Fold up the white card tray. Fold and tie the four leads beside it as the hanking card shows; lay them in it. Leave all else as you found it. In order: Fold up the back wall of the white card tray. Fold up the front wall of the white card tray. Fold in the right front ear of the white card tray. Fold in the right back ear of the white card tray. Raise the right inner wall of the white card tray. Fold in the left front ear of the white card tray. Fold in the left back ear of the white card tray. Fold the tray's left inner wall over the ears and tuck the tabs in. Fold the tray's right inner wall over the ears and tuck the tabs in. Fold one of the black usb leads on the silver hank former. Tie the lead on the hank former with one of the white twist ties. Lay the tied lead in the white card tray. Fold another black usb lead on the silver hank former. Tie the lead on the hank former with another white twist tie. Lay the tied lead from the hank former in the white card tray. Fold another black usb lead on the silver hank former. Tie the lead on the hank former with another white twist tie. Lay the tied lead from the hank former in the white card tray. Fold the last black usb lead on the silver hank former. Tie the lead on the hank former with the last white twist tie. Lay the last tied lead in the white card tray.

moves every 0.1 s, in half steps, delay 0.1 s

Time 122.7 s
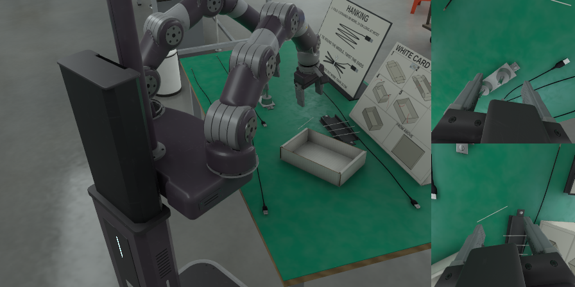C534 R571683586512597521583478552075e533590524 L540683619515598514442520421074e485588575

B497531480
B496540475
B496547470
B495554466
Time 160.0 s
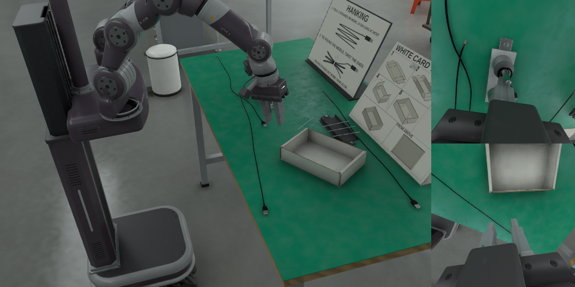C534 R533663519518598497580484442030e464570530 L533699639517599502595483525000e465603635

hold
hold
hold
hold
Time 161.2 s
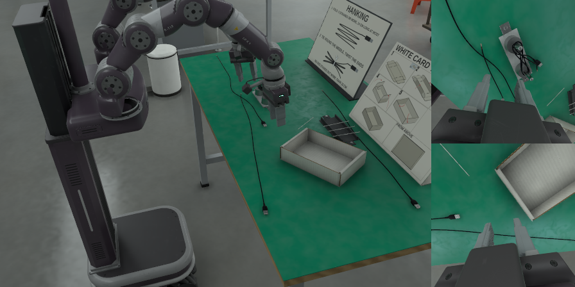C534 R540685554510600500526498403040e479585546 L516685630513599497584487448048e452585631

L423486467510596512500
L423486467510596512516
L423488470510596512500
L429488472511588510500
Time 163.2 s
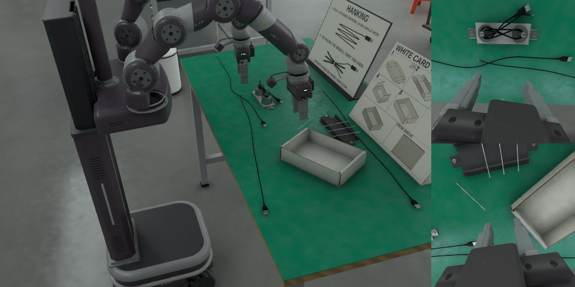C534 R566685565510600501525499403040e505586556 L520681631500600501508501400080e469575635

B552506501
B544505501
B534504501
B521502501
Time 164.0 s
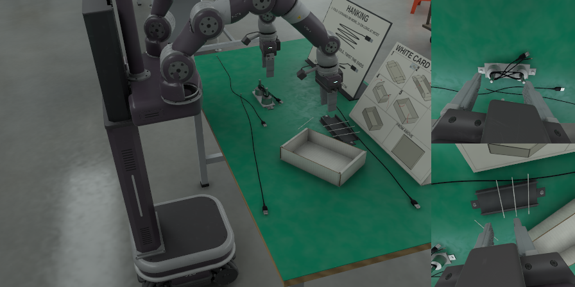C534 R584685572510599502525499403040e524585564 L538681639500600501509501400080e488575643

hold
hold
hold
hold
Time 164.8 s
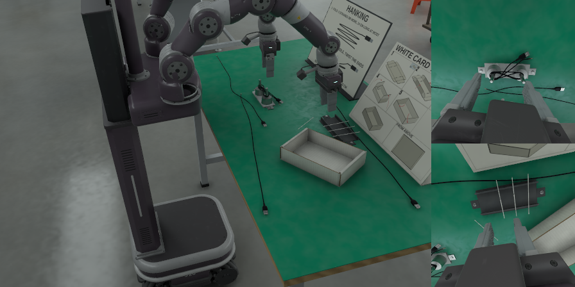C534 R584687572508600501526499403029e526587564 L539681639500600501509501400080e489575643

R477582493497496514500
R485566494500498509500
R490550497500500504500
R494538499
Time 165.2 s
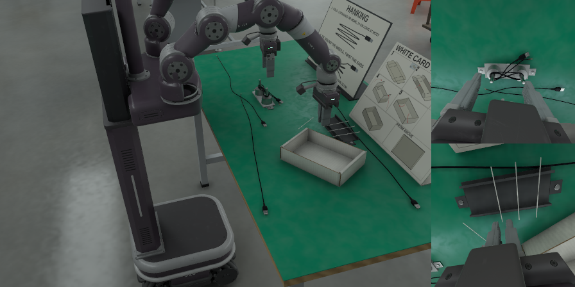C534 R581703571500600500527500404013e531597564 L539681639500600501509501400080e489575643

R497520501
hold
hold
R497498501500500500487
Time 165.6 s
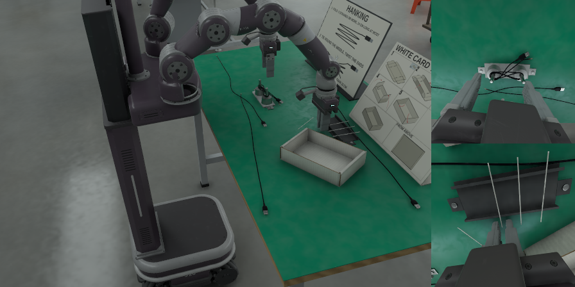C534 R581706571500600500527500404013e532599565 L539681639500600501509501400080e489575643

hold
hold
hold
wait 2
R489450503499494497500 L483496503500538496484
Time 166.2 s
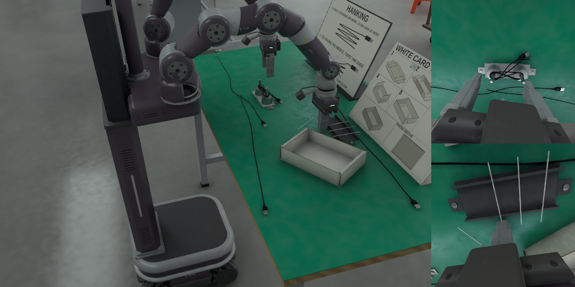C534 R581706571500600500527500404000e532599565 L539681639500600501509501400080e489575643

R479408514500480496500 L468494501500578491474
R467402546500444496500 L459494501503596486500
R458430577499410497500 L462496501505596482496
R464460592498394499500 L467498499507594481500
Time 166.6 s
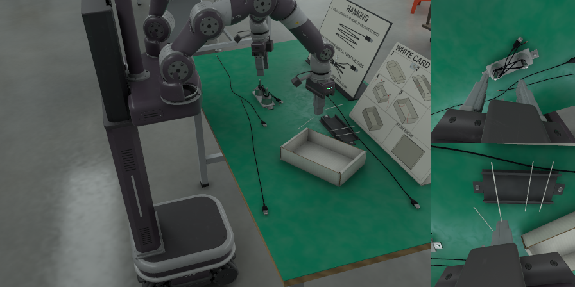C534 R575689579503600500560498420000e523585569 L532680639509600499450504414050e481570644

R472482589498392499500 L470498498511594479503
R480492582499396497500 L470502493515596474500
R485496573500400496500 L467506490519594472509
R490498567500406496500e494500520 L468512488521588468500e462502499
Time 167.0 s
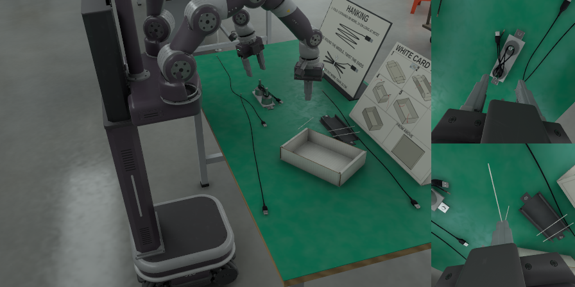C534 R571687598504600501600496491000e519584578 L525681638529596497407527474062e473567644

R492498563497412496500 L472518485523584464508e474510498
R494498564498412495500 L476526485526582462500
R496498570498408495500 L481530488533580458503
R495500572499404493500 L490532488536576456500
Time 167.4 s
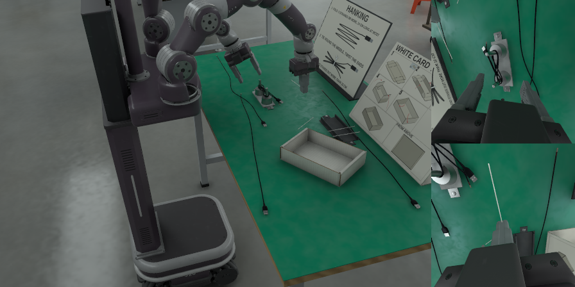C534 R570687610506600503588494546000e518586585 L521687635548587493417548528073e470570643

R495498576497404492500 L498530490540570453500
R493502584498402490500 L506532492543564452500
R493504597499400488500 L511534492543556452500
R491510601498400486500 L510526494532538465500
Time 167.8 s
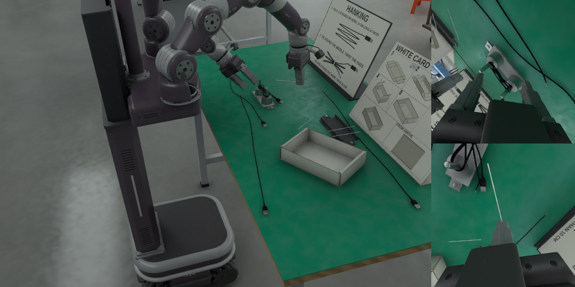C534 R568688631510599507527491596000e517590593 L523695634572568488463552577073e477584641

R492516599498402486500 L504510497515516483503
R487542583497412489500
R481574562494424495500 L499498497
R484568535495448497500
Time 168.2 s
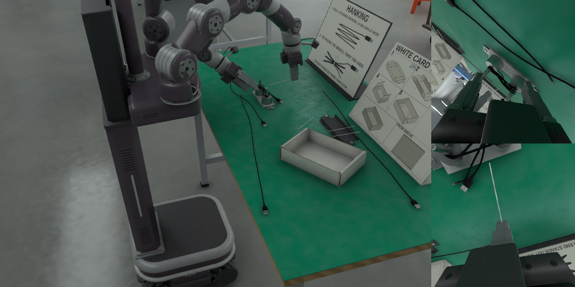C534 R565699647511599508467496594000e516600603 L523695634574566488468551580076e479588640

R494534512
R498506499503496499500
R497498496
hold
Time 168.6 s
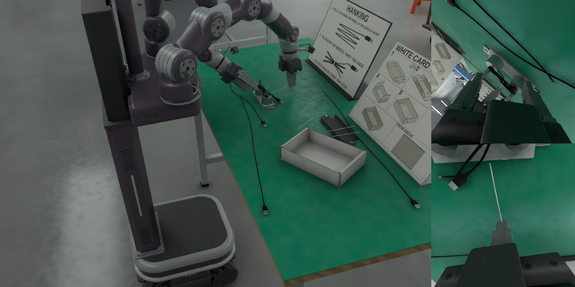C534 R565701648511599510463495593000e517603605 L523695633574566488468551580076e479588640

hold
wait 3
R501498498 L501500498
hold
hold
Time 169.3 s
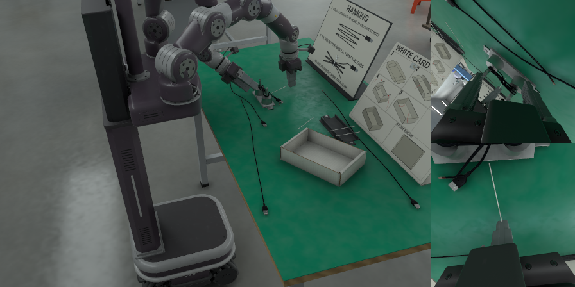C534 R565701648511599510463495593000e517604605 L523695633574566488468551580076e479588640

hold
R463506485495500506500
R431512473489500512500
R423512470489500512500
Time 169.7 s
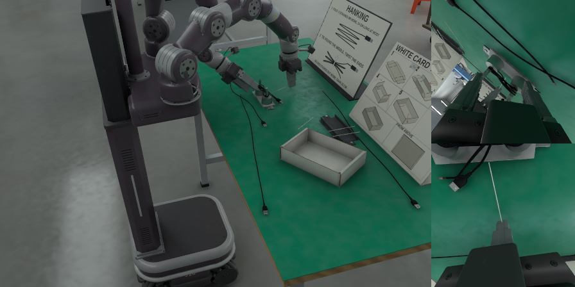C534 R559703645507600506463497593000e515601605 L523695633574566488468551580076e479588640

R435508473491500509500
R442508477494500508500
R447508480494500508500
R466504487
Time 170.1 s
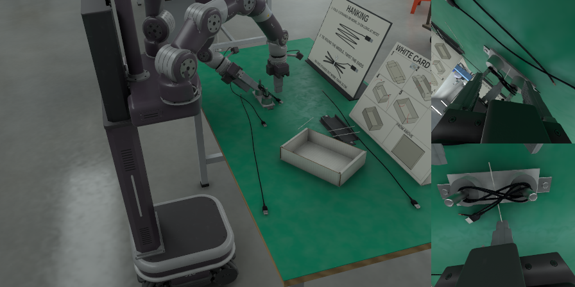C534 R548704641502600501463499593000e511598605 L523695633574566488468551580076e479588640

hold
hold
hold
hold
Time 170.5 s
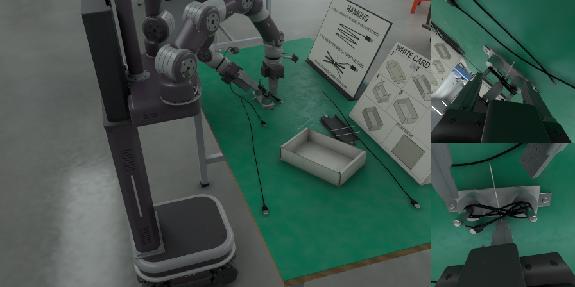C534 R545705640500600500463500593000e511597605 L523695633574566488468551580076e479588640

L502512501501500503468
L508524502502500505460
L513530502501500507460
L513528502501500507476
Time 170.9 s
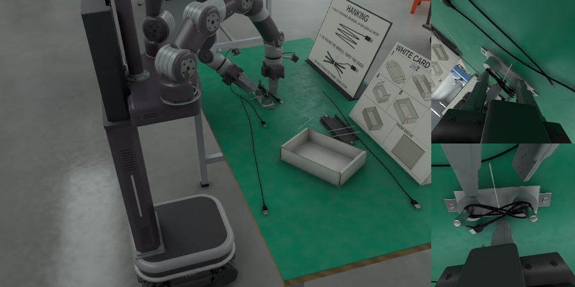C534 R545705640500600500463500593000e511597605 L525699634573568488467549580028e482591640

L516528499
L521526498
L515516497
hold
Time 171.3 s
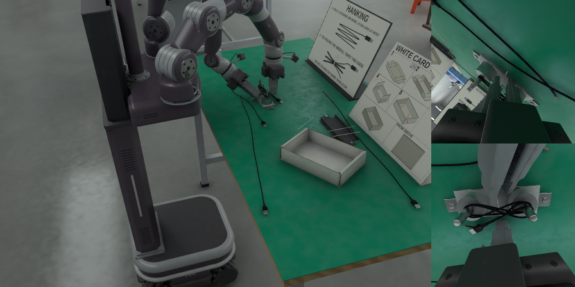C534 R545705640500600500463500593000e511597605 L529705634571569488466549580014e486595640

L499498497500500500486
hold
hold
hold
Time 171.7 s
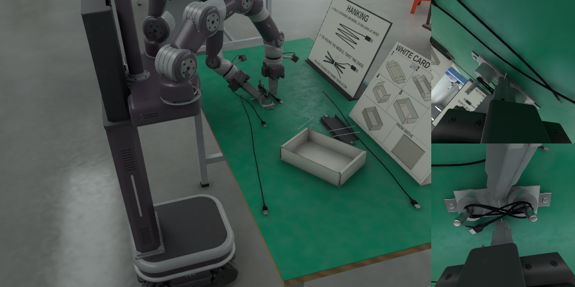C534 R545705640500600500463500593000e511597605 L529705634571570488466548580000e486595640

hold
L496498498
L495498497
hold
L496498498
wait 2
R499496497 L496494500502502501500
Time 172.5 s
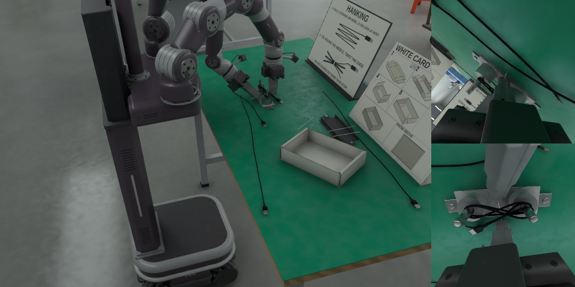C534 R545705640500600500463500593000e511597605 L529705633571569488466549580000e485595640

L496490500
R499494497 L496488500493494501500
R498492499 L496490500481484502500
R498486499 L497492501470472502500
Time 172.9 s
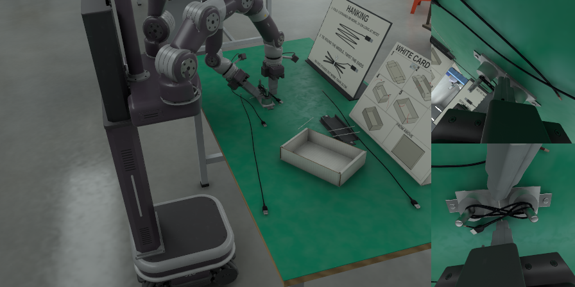C534 R545704639500600500463500593000e511596605 L528703634571569488463551578000e484593641

R498484499 L497494501460462504500
R496486498 L497496501453456505500
R496488498 L497498501450454506500
R496490498 L497498501449454508500
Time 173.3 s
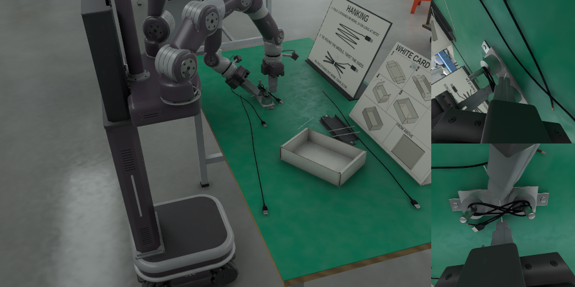C534 R544702639500600500463500593000e510594605 L528702634573567488442570541000e484594641

R496490498 L498498499449454508500
R496488498501500498500 L498498499449454508500
R496488498 L498498499449454508500
R496488498 L500498500449454508500
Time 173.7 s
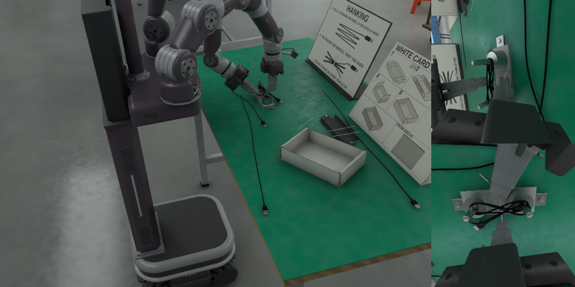C534 R544700639501600500463500593000e509593604 L528702634573567487433574498000e485594641

R496488498 L500500500449456508500
R496488498 L500500500449456508500
R496490498 L498498499447456507500
R495490497 L498498499448454505500
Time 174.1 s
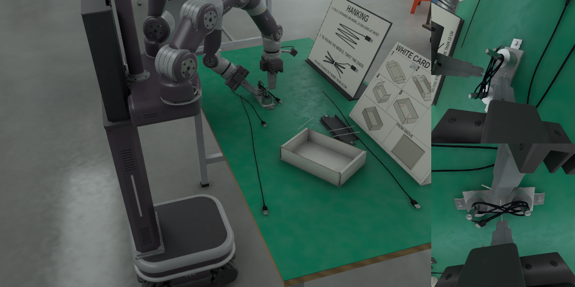C534 R543698639501600500463500593000e508591603 L528703634574566487438561451000e485595642

R495488497 L500500500448454505500
R493486496 L503500499444454507500
R490484493 L503498499442452508500
R487486491 L504496500445456506500
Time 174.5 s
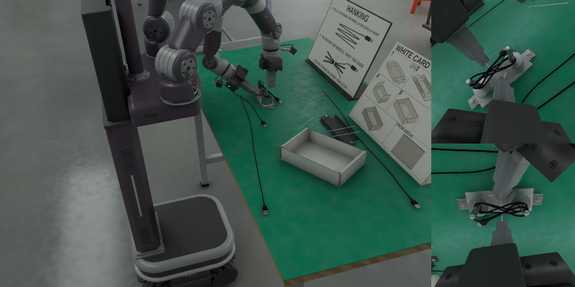C534 R542696638501600500463500593000e507589602 L529703634576564487459531414000e486596641

R485488490499500502500 L504496500453462505500
R485492490 L506498501460468504500
R486494488 L506498501467474503500
R485498486 L502498501481486502500
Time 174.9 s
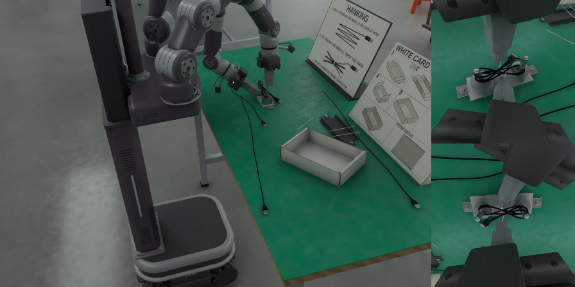C534 R540694636500600500463500593000e506586601 L530702635577562487484500401000e486597642

R485500486
R486504488
R488504494
R495502497
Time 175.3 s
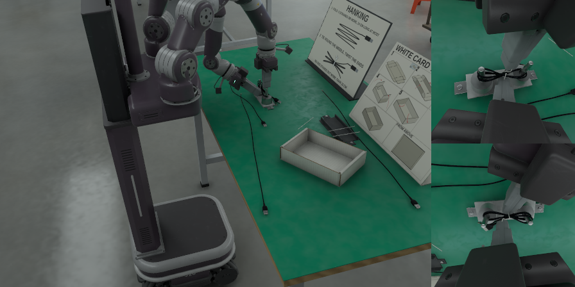C534 R537694634500600500463500593000e505585601 L530702635578562487488494401000e486597642

R502498501500500500512
hold
hold
hold
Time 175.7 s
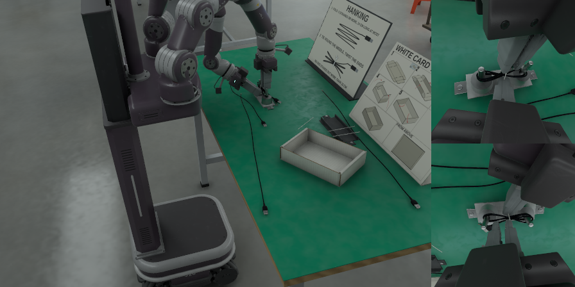C534 R537694634500600500463500593012e505585601 L530702635578562487488494401000e486597642

R498496499500500500510
R496488500500506500500
R490478502500512500500
R485482503500520500500
